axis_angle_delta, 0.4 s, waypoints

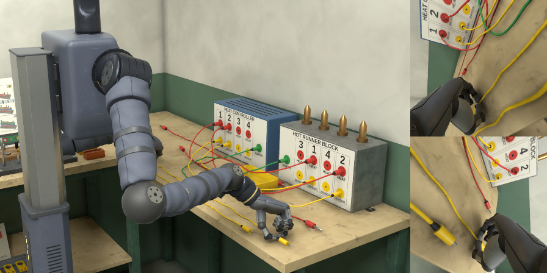R 404 -428 851, 1 -52 -86, 100 2 0, 0, tips 18 36 107, 19 54 109, 6 44 74, -10 41 66, -22 39 59. L 356 337 851, -5 51 -86, -99 -10 0, 0, tips 18 -37 107, 19 -54 108, 7 -43 74, -10 -41 66, -21 -39 60. Base. Camera -403 -1475 1542, 46 84 -29, 87 -49 0

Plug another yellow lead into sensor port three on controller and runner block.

right position: 0.0 0.0 0.0; thumb: 0.5 2.8 -2.3; index: 0.7 -2.6 -2.4; middle: 0.0 0.0 -0.3; ring: 0.0 0.0 -0.3; little: 0.1 0.0 -0.3
left position: 0.0 0.0 0.0; thumb: 0.2 -1.9 -1.2; index: 0.4 1.9 -1.2; middle: 0.0 0.0 -0.3; ring: 0.0 0.0 -0.3; little: 0.0 0.0 -0.2
base: 0.0 0.0 0.0
